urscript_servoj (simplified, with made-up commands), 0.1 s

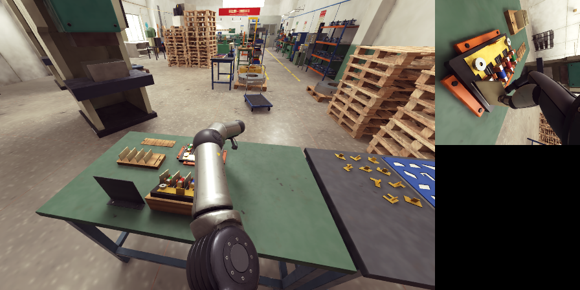R joints 121 64 -81 55 100 -69 -133, 165 -751 928, -3 -37 -93, 100 -5 -1, 0, tips 12 34 105, 14 46 105, 6 37 53, -9 36 47. Torso joints 771. Base. Head -80 38. Camera 65 -89 1457, 14 -78 -62, -98 -17 0
servoj([2.1179, 1.1220, -1.4104, 0.9613, 1.7463, -1.2055, -2.3196])
rq_move(255)
set_thumb([0.012, 0.034, 0.105])
set_index([0.014, 0.046, 0.105])
set_middle([0.006, 0.037, 0.053])
set_ring([-0.009, 0.036, 0.047])
set_torso([0.771])
set_base([0.000, 0.000, 0.0000])
set_head([-1.3959, 0.6621])

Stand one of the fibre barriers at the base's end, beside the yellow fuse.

servoj([2.1150, 1.1271, -1.3960, 0.9581, 1.7474, -1.1926, -2.3295])
set_thumb([0.014, 0.042, 0.102])
set_index([0.015, 0.038, 0.102])
set_middle([0.005, 0.037, 0.054])
